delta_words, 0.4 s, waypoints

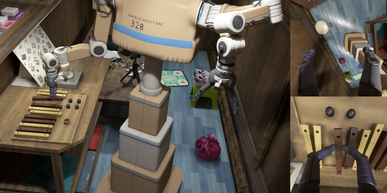R -443 1054 1445, 0 100 0, 1 0 -100, 13, tips 0 -15 145, 0 15 145. L 303 646 893, 0 100 0, -92 0 40, 126, tips 0 75 146, 0 -74 147. Base. Camera 1113, 4 57 82, 100 -7 0

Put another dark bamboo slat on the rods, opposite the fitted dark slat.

R right 7 up 92 away 1 cw 23 close 13t500524488i500466481 L right 0 B500500500
